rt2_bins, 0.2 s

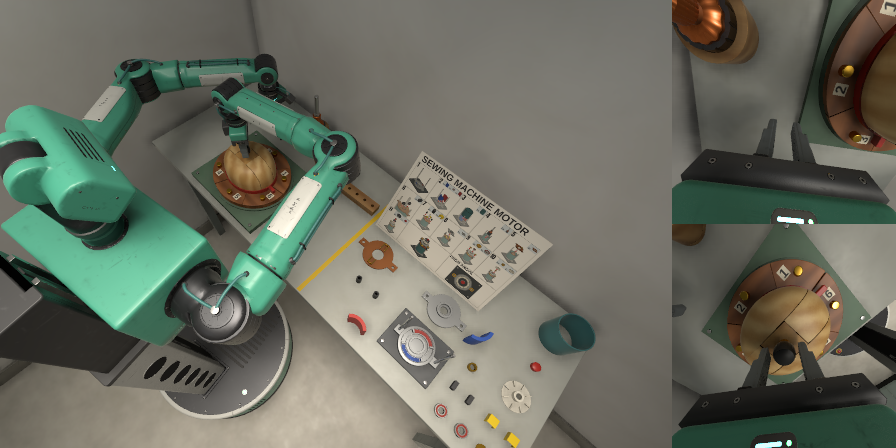R 501 141 170, 0 0 -100, -73 -69 0, 41. L 702 201 101, 0 1 -100, -99 17 0, 22. Base. Camera 53 -482 1015, 41 24 -88, 57 -82 4

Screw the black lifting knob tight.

0 128 128 128 128 128 215 159 128 128 128 128 128 128 204 128 128 128
